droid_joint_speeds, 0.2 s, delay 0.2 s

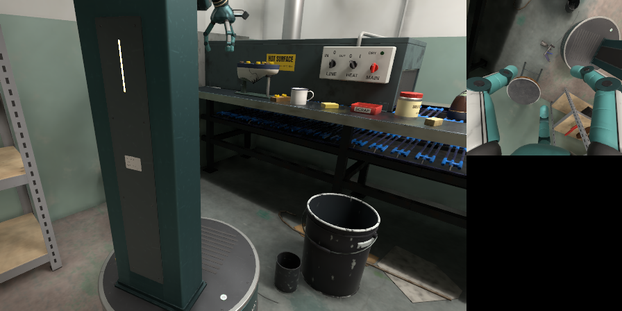R joints -17 6 112 -20 -83 -152, 452 77 938, 0 0 -100, -97 26 0, 99, tips 0 -58 153, 50 29 153, -50 29 153. Torso joints 777. Base. Camera -604 -432 910, 86 36 -35, 40 -92 3

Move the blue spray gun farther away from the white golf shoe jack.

[0.00, 0.00, -0.02, 0.00, 0.02, 0.01, 0.33, 0.000, 0.000, 0.000, 0.000, 0.000, 0.000, 0.000, 0.000, 0.000, -0.090, 0.000, 0.000, 0.00]
